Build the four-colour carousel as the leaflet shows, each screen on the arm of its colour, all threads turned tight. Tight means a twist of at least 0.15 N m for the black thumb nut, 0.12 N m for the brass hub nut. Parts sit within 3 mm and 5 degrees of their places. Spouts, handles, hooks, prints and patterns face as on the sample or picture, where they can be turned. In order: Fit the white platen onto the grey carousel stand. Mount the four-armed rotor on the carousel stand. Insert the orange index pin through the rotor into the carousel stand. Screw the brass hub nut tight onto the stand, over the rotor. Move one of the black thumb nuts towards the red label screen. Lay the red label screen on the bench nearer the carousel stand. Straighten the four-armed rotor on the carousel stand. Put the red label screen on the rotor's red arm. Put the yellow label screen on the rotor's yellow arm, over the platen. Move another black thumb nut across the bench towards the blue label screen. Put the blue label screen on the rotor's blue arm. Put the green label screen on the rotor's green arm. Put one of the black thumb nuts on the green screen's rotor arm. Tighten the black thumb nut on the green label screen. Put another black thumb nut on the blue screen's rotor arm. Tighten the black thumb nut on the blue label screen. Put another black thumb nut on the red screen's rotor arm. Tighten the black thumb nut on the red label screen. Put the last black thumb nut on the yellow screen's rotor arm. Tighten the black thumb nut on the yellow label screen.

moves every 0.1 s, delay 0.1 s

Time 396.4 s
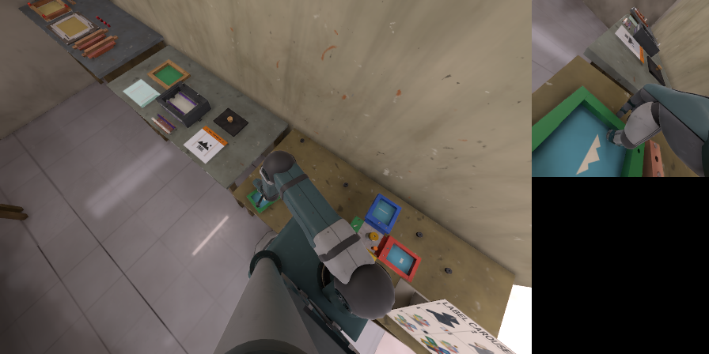C568 R489759333506600504442500581016t515525624i515569626m506543574e509618305

R500483500
R501482500500499499500
R500486500501498499500
R500493500501498499500
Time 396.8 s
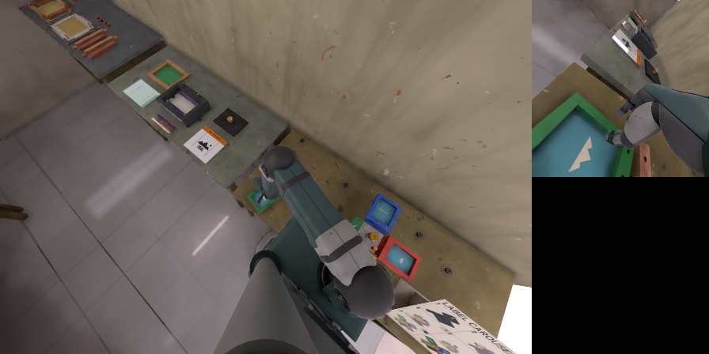C568 R489752333506600505441500581020t515522625i516571626m506543574e509612305

R500498500
hold
hold
R500506500500499499500t500505499i500495499
R500513501t501512498i501489498m500500498
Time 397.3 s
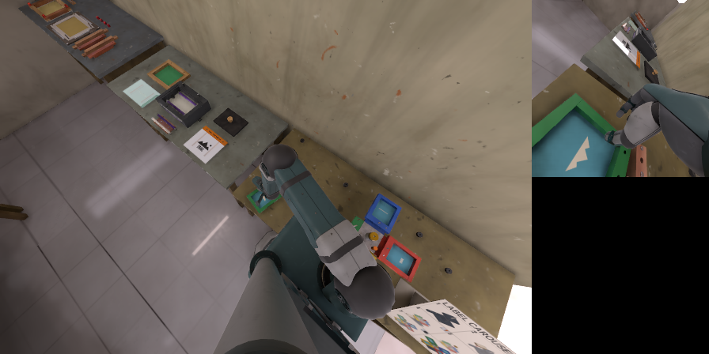C568 R489751333507600505440500580020t515522625i516571626m506543574e509610305

R500515500t500506499i500495499m500501500
R500513500t501510498i501491498m500500498
R500512500t499496501i499505501m500500502
R500510500i499505501
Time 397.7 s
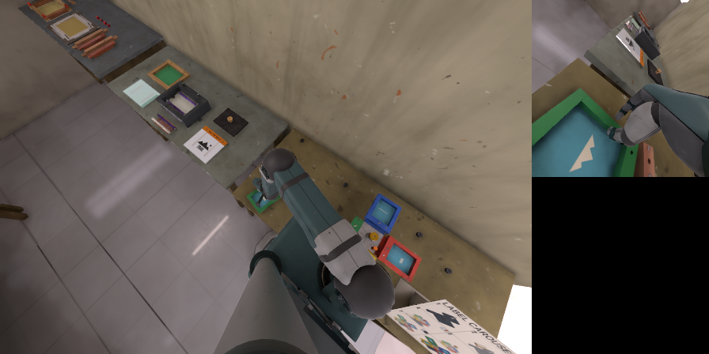C568 R489757333508600505439501579008t516530623i516563624m506544573e509615305

R500506500t499494501
R500502500
Rt500499500
Rt500506500i500495500
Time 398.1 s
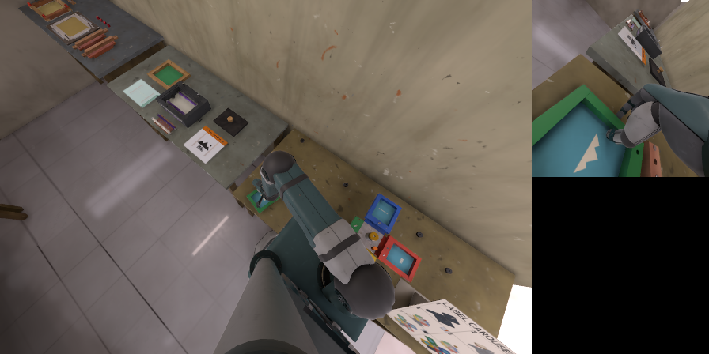C568 R489759333508600505439500579015t515526624i515568625m506543575e509618305

hold
Ri500495500
Rt500504500i500495500
Rt500504500i500495500
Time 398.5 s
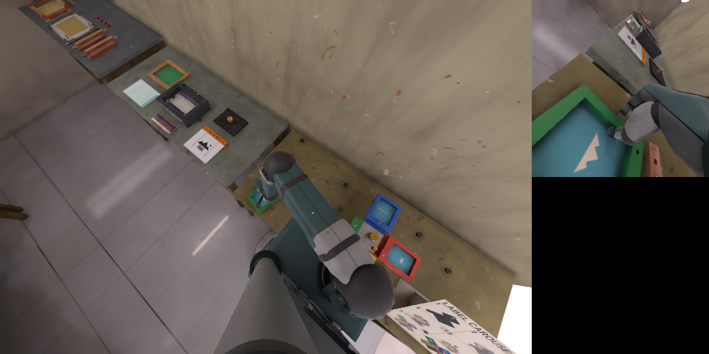C568 R489759333508600505439500579007t515531624i515563626m506543575e509618305

Rt500501500i500498500
Rt501510496i502490496m500500498
Rt502520493i504480492m500500497
Rt503527489i505475488
Ri504476489m500500497
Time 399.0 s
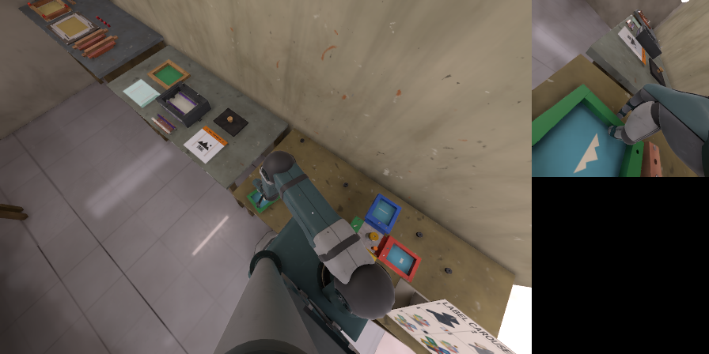C568 R489759333508600505439500579004t516533624i517560625m506544573e509618305

Ri504475489m500500497
Rm500500497
Rm500500497
R500498500
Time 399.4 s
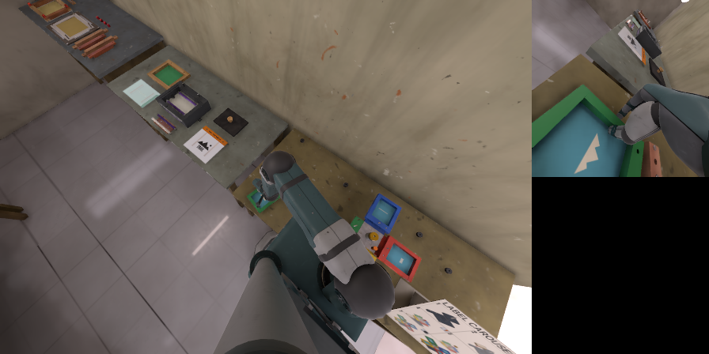C568 R489759333508600505439500579004t515533624i516560625m506544569e509618305

R501489500m500500497
R502479499
R510471496500502500500m500500497
R521466493500504500500
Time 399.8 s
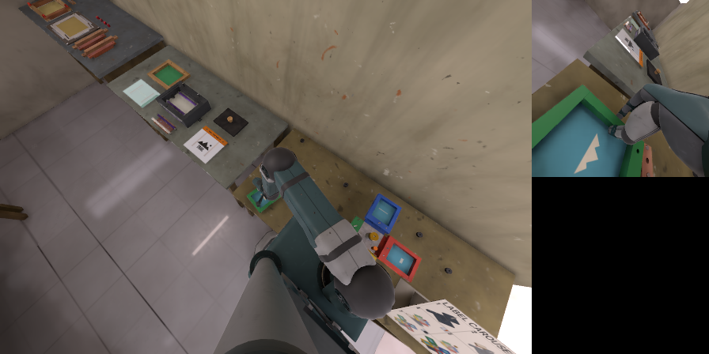C568 R490753333508600506440500580004t515533624i516560625m506544566e509614305

R532465490500506500500m500500497
R538466488500507500500
R541468488499508500500
R542469487499509499500
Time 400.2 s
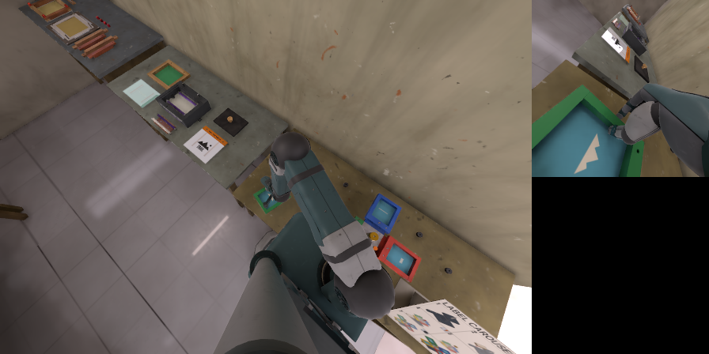C568 R506737328508600505449500586004t515533624i516560625m507544563e517596308

R543470486499509500500
R544471486500510500500
R545474485500511500500
R547477483499512500500
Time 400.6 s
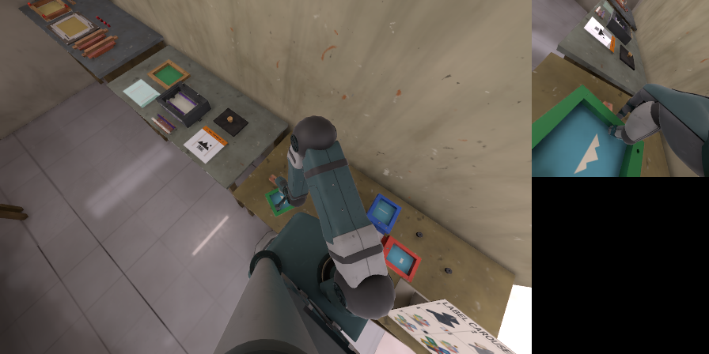C568 R521726323508600504460499592004t515533624i516560625m507544563e526587309

R548481482499514500500
R549484482499515500500
R550489483499516500500
R552493484500517500500
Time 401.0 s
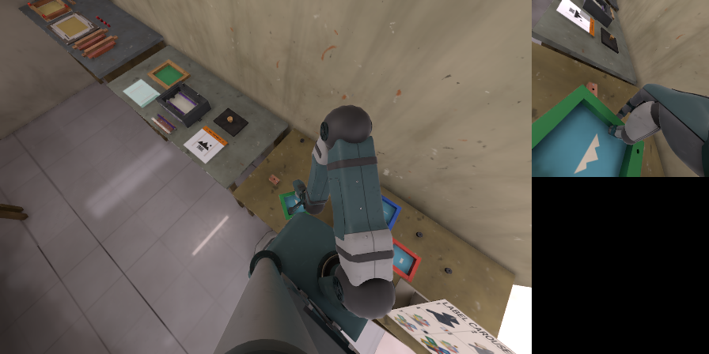C568 R541718315508600501480500598004t515533624i516560625m507544563e542580310

R551497483500518500500
R550499482499518500500
R548500480499518500500
R547501479499518500500
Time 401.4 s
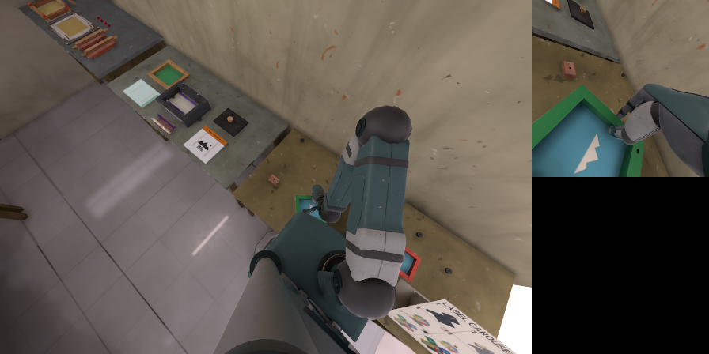C568 R564717306507600498510501599004t515533624i516560625m507544563e568581310

R546502481500518500500
R546503484500518500500
R548503487499518500500
R551502490499518500500
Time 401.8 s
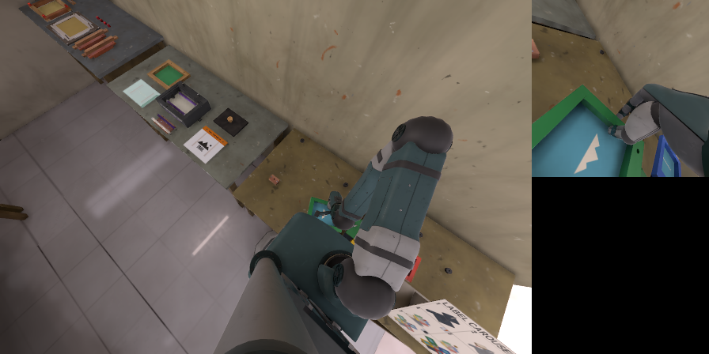C568 R580718300506600497534501594004t515533624i516560625m507544563e583583305

R553500493500518500500
R551498494500516500500
R545496495500513500500
R536497496500510500500
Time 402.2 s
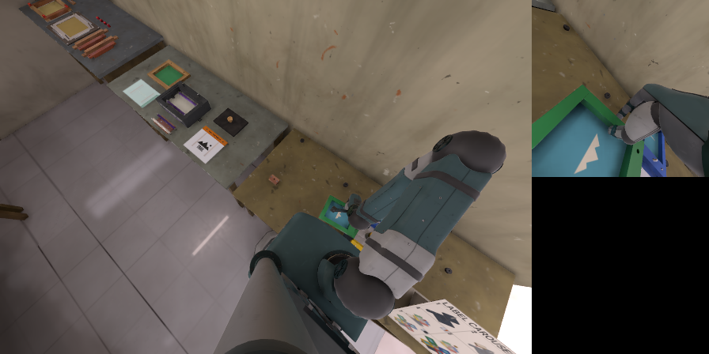C568 R601718298504600495556502583004t515533624i516560625m507544563e600580294

R523503497500506500500
R510509498
R503507499
hold
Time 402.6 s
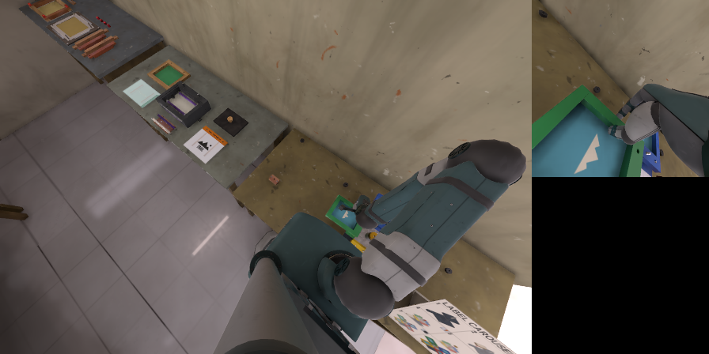C568 R609720297504600495562502578004t515533624i516560625m507544563e606580289

hold
R500500499500500500500
Rt504526489i504476489m500501500
R501504499
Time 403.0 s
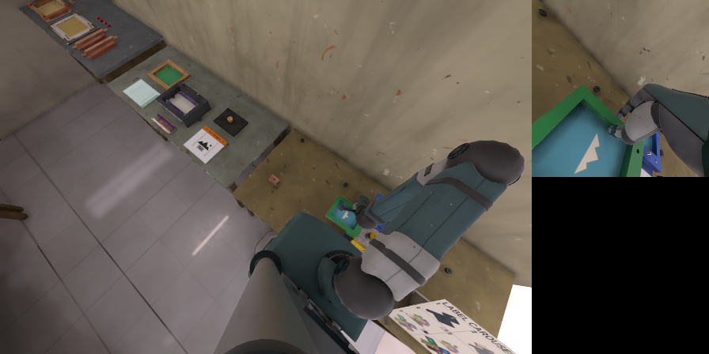C568 R609720297504600495562502578004t515533624i516560625m507544563e606580289

R501508499500501501500
R500508498500502502500
R500507498
hold
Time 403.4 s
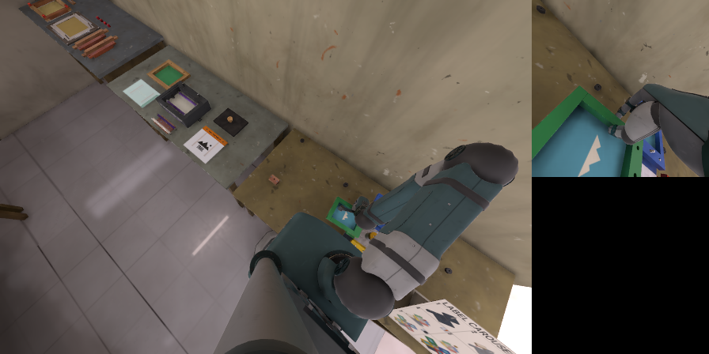C568 R609723296503600494564503577004t515534624i518560625m507545563e607583289

hold
hold
R500499499500501501500t504524491i501477490
R500498499500502501500t504522491i501478491
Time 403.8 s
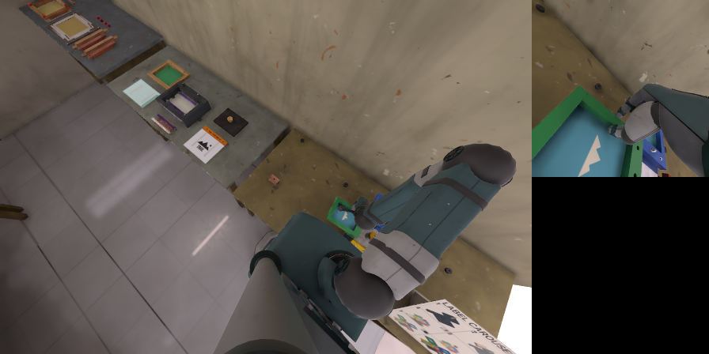C568 R610723296503600494564503577004t516534624i519560625m507545563e608584290

R501497500501502501500t504521492i498479491
R501497500501502501500t508520493
R500497499501502501500t511520493i503482493
R500497499t503521493i503483494
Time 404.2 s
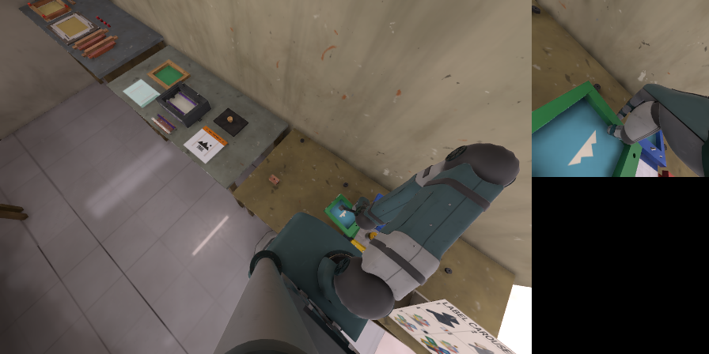C568 R610722296501600496566503575005t519533624i516559625m507545563e608583289

R500498500500501500500
R500499500t498520493
hold
R500499500500500500500
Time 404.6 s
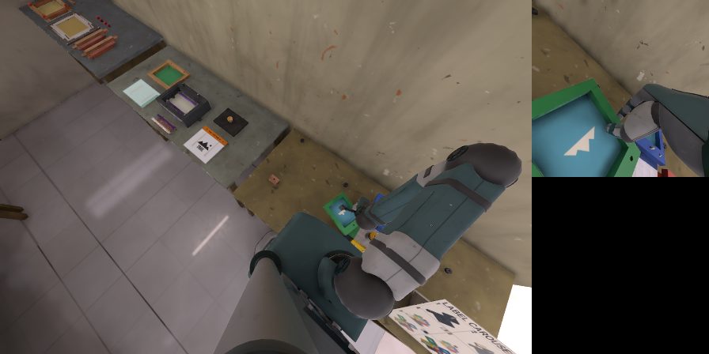C568 R610722296501600496567502574004t520533624i516560625m507545563e608582289

Rt499518493
R502499499500501500500t499517494i503484494
R504499499t499516494
R504499499500501500500t499515495i503485495
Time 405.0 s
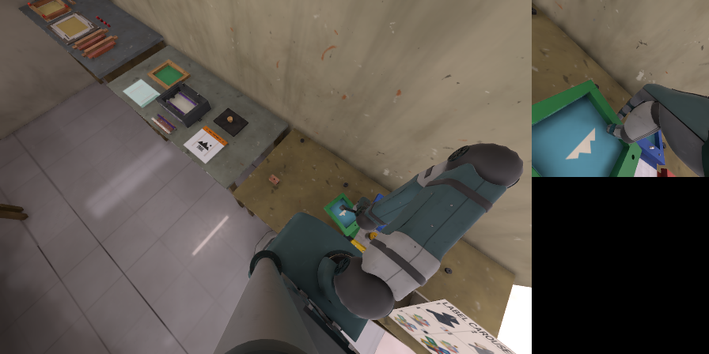C568 R610721296501600496567502574004t519533624i516560625m507545563e608582288

R504499499500501500500t498515495i502486495
R505498499500502501500t499515495
R505498499
Rt500514495
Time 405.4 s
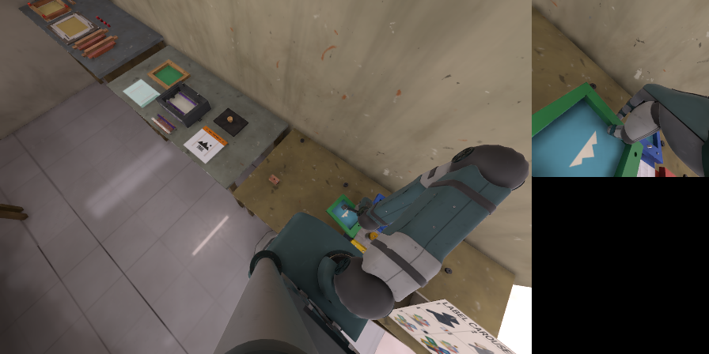C568 R612721295500600496569503572005t517533624i516560625m507545563e609581287

R501500500500500500500
Ri502487495
hold
hold
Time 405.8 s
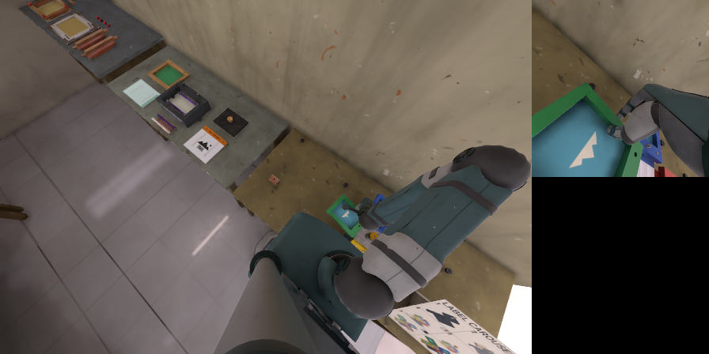C568 R613721295500600496569503572005t517532624i516560625m507545563e609581287

R500500501499499500500
R500501501
R500502502499499500500
R500502502499498500500
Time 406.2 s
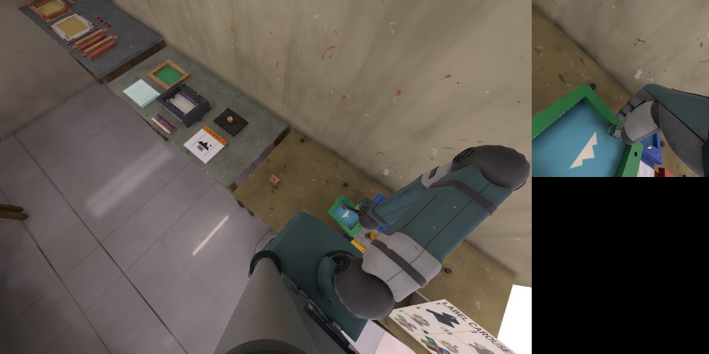C568 R613721296500600496568503573005t517532624i516560625m507545563e609581287

R499502502499498500500
R499502502499498501500
R499502501
R500501501499499500500
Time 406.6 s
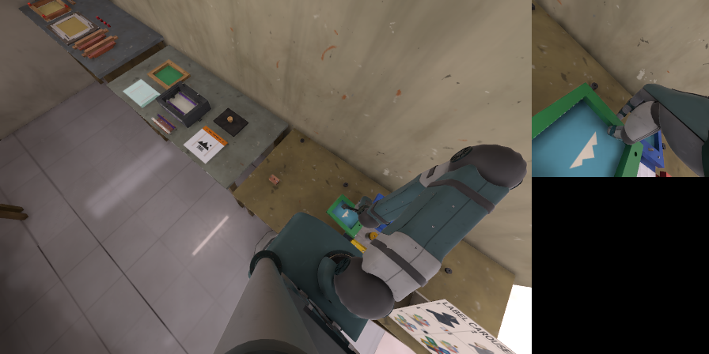C568 R613722297500600494566504575005t517532624i516560625m507545563e609582288

R500501501499499500500
hold
hold
Rt499515495i502488496
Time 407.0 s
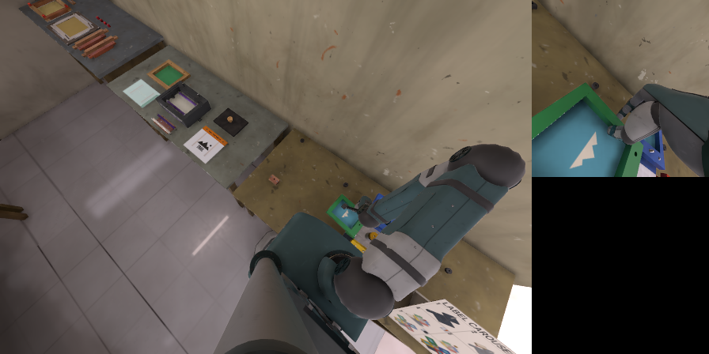C568 R613723297500600493566505575005t517532624i516560625m507545563e608582288

hold
R499500499
R498501499
R498502499
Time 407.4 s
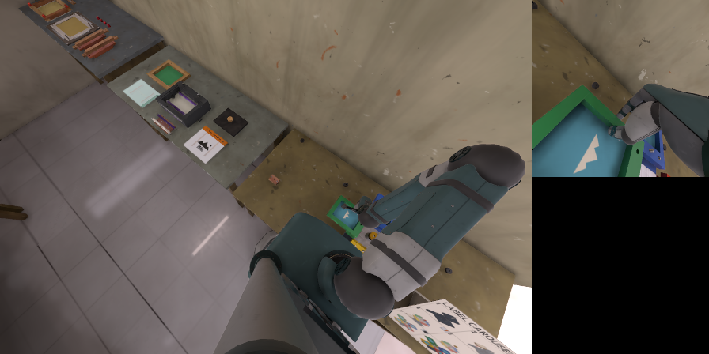C568 R612723297500600493566505575005t515532624i516560625m507545563e608582288

R499503500
R500503500
R500502500
R500501500
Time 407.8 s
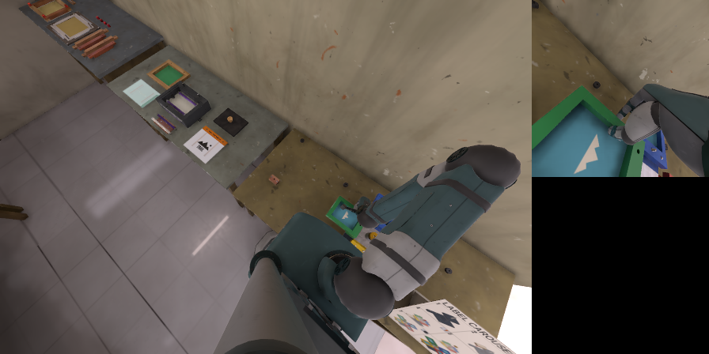C568 R612724296500600493566505575005t515532624i516560625m507545563e609584288

hold
hold
R499499500500499500500
R498498500
R497498500
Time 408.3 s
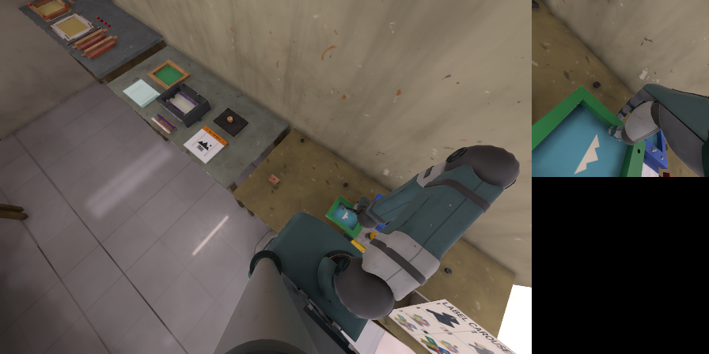C568 R612724296500600493565505576005t515532624i516560625m507545563e609584289

R496499500
R496500500500499500500
R497500500
R498501500
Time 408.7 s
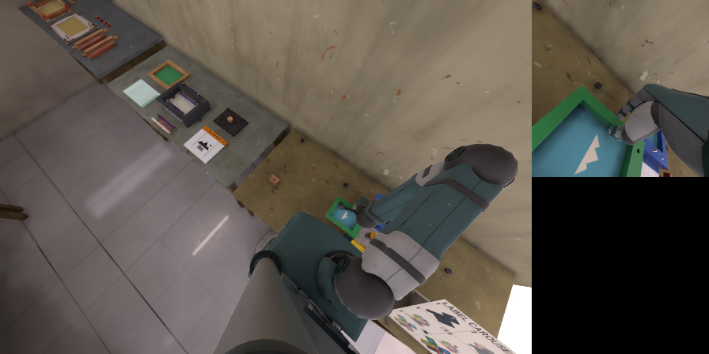C568 R610724296501600493565505576005t515532624i516560625m507545563e608584289

R499502500
R500502500t502515495
hold
hold
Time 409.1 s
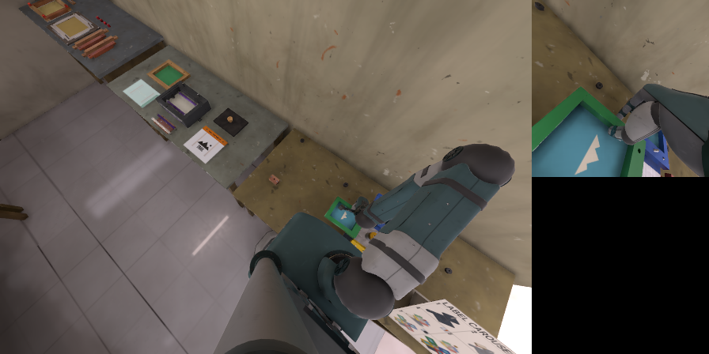C568 R610725297501600493564505576005t515532624i516560625m507545563e608585290

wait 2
R499500500
hold
R498500500
R498499500500499500500
hold
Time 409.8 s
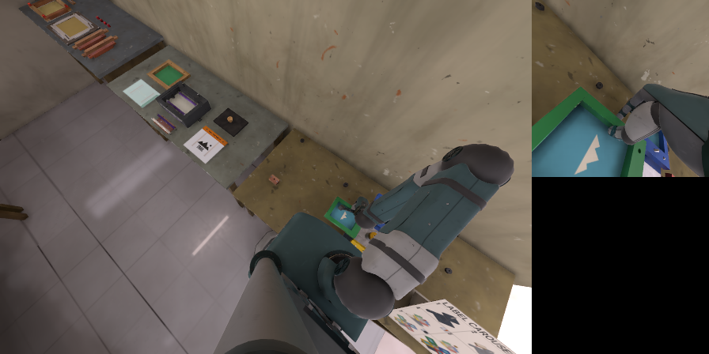C568 R610725296500600493564505576005t515532624i516560625m507545563e608585290

hold
hold
R500504500
R500507500
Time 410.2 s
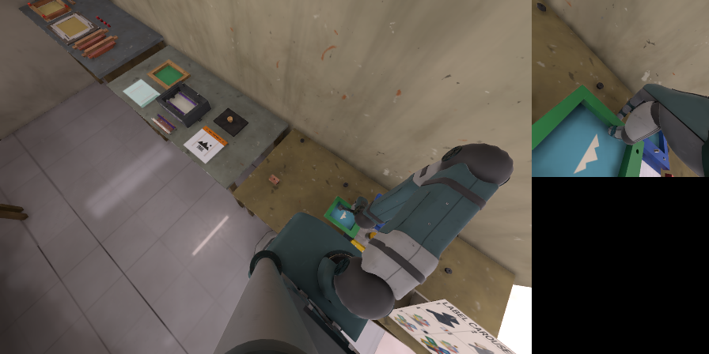C568 R609725297501600493564505577005t515532624i516560625m507545563e608585290

R500508500
R500507500
R500504499
hold
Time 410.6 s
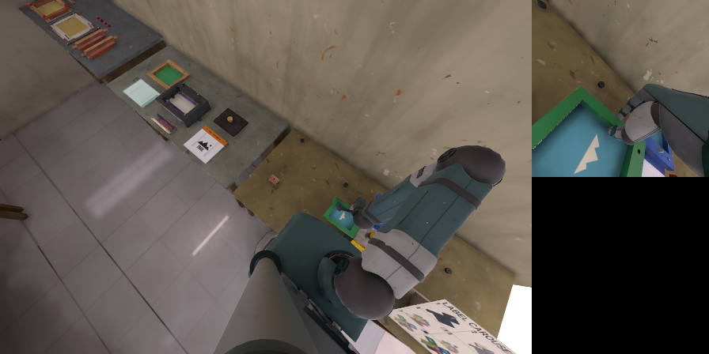C568 R609728296501600493564505577005t515532624i516560625m507545563e608588291

hold
hold
R501500500
R501500500500501501500
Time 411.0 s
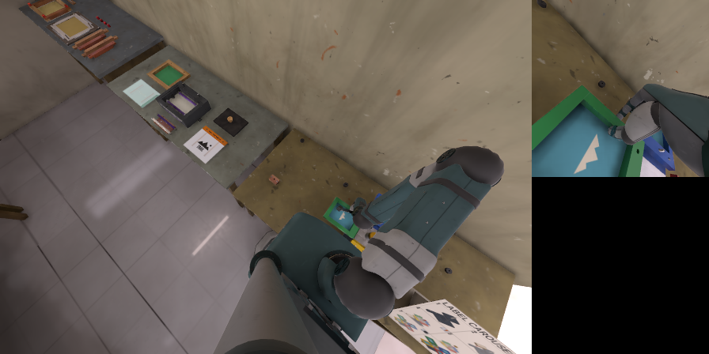C568 R609728296501600493564505577005t515532624i516560625m507545563e608589291

R501501499
R501501499500500500500
R500501500
hold
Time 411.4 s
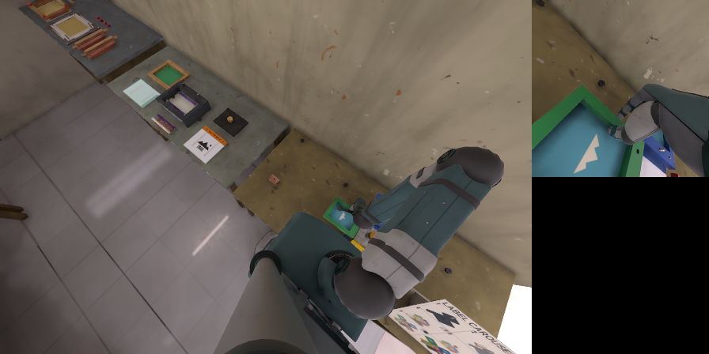C568 R610729296500600493564505576005t515532624i516560625m507545563e609589291

R500500500
hold
hold
R500502500
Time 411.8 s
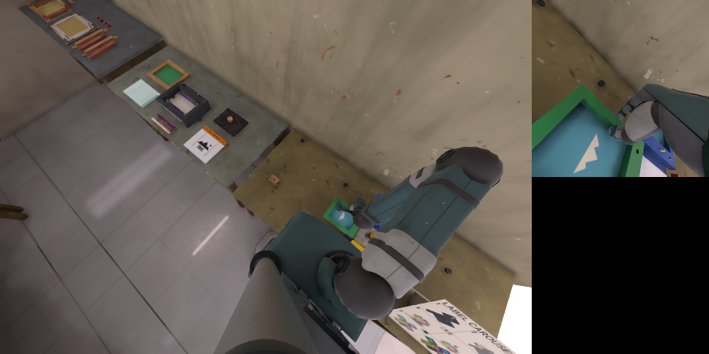C568 R610729296501600493564505577005t515532624i516560625m507545563e609589291

R500504500
R500506500t503515495
R500506499
R500504499
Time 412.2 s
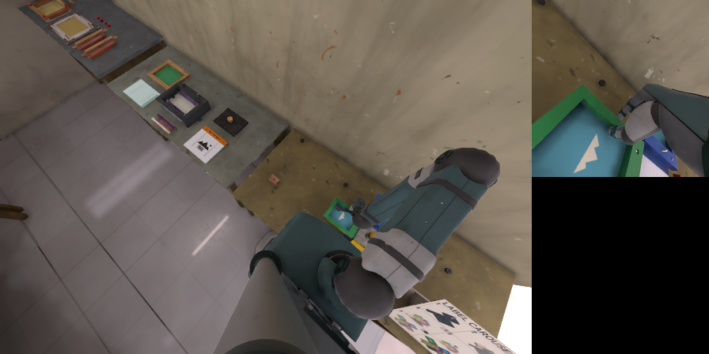C568 R610731296500600493564505577005t515532624i516560625m507545563e609591291

hold
hold
hold
R500501500
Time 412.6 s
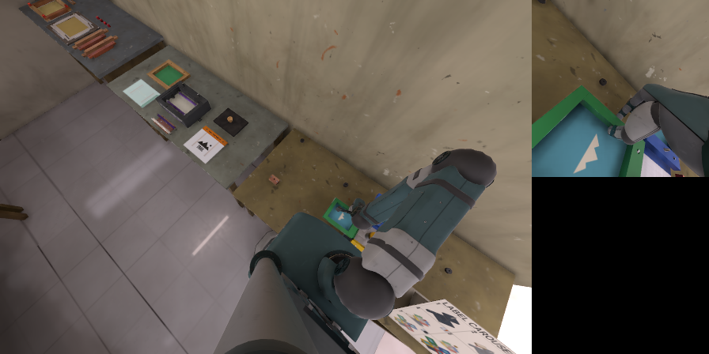C568 R610732296501600493564505577005t516532624i516560625m507545563e609592291

R500503500t501512497i501491498
Rt500504499i500497499
Rt500499500i500501500
Rt500496500i500503500
